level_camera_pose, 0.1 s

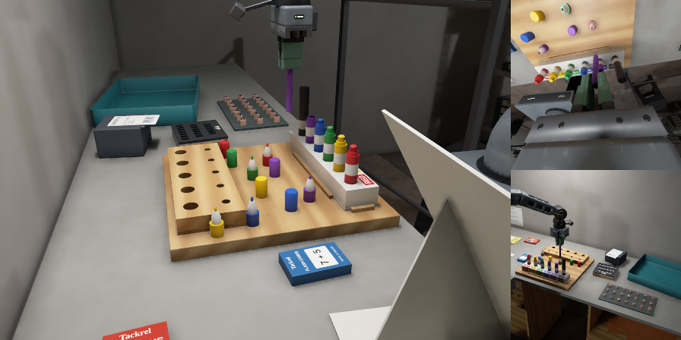R 65 148 825, -1 100 0, -23 0 97, 11. Base. Camera 386, -1 42 91, 100 2 0
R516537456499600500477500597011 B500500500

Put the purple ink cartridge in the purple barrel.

R526535459500600500477500597000
